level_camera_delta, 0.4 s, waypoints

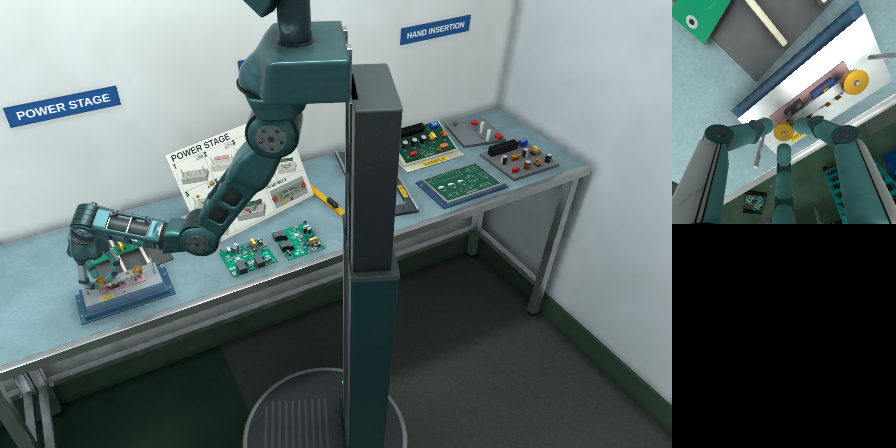R -631 1057 1102, 1 100 0, 75 -1 -67, 30, tips 0 -23 152, 20 11 152, -21 12 152. Base. Camera 1145, 0 62 78, 100 1 0

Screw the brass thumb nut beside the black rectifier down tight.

R499501501500455502499t500500500i500500500m500500500 B500500500
